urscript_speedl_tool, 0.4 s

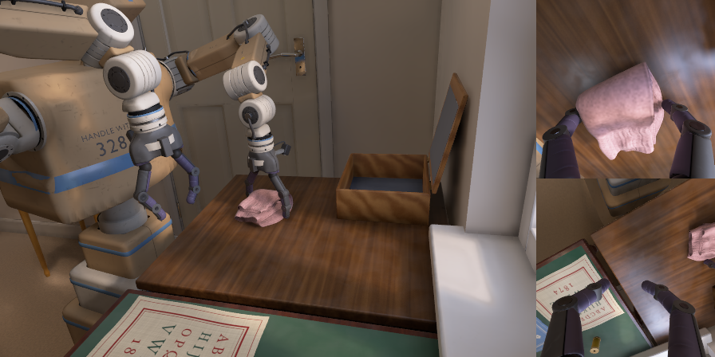R -199 307 640, 9 100 3, 72 -8 68, 46, tips 0 -31 146, 0 31 146. L -45 441 869, 0 100 0, 69 0 -73, 104, tips 0 61 146, 0 -59 147. Base. Camera 457, -4 39 92, 100 10 0

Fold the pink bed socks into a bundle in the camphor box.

speedl(in_tool([0.000, 0.000, 0.000, 0.00, 0.00, 0.00]), a=5) # right
rq_move(163) # right
set_thumb([0.000, 0.000, 0.000]) # right
set_index([0.000, 0.000, 0.000]) # right
speedl(in_tool([0.000, 0.000, 0.000, 0.00, 0.00, 0.00]), a=5) # left
rq_move(100) # left
set_thumb([0.000, -0.019, 0.001]) # left
set_index([0.000, 0.036, 0.001]) # left
set_base([0.000, 0.000, 0.000])
